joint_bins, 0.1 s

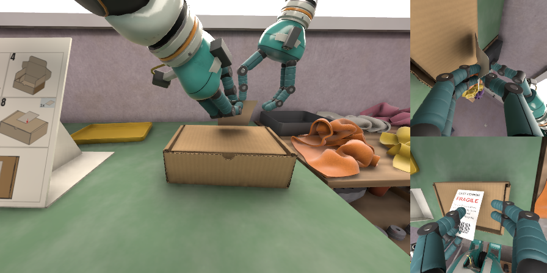R joints 96 55 -70 81 -73 79 -40, 552 -116 999, 0 33 -94, -6 -94 -33, 44, tips 0 -31 145, 12 30 147, -12 30 147. L joints 111 49 -100 123 -155 49 113, 499 -53 1001, 65 -53 -55, 59 -10 80, 0, tips 0 8 145, 12 -4 145, -12 -6 146. Torso joints 464. Base. Head 0 22. Camera 200 0 1049, 93 0 -37, 0 -100 0

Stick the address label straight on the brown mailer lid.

128 125 128 126 127 128 128 89 128 128 128 128 128 128 128 128 128 128 126 128 127 129 130 128 1 128 128 128 128 128 128 128 128 128 128 128 128 128 128 128
